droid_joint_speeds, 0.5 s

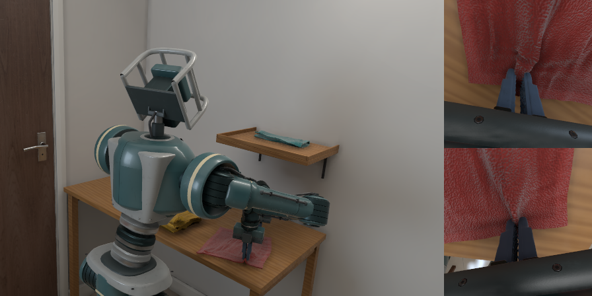R joints 74 39 -104 112 -110 73 52, 372 -137 28, -1 0 -100, 42 -91 0, 4. L joints 71 -17 -93 23 80 -75 -115, 557 -53 21, 0 0 -100, -41 91 0, 8. Torso joints 409. Base. Camera -679 -835 754, 75 62 -24, 65 -76 8

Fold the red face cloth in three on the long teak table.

[0.15, -0.06, 0.02, 0.19, 0.00, 0.25, 0.09, 1.00, 0.10, 0.51, 0.06, 0.95, -0.05, -0.02, 0.55, 0.96, 0.000, 0.000, 0.000, 0.000]
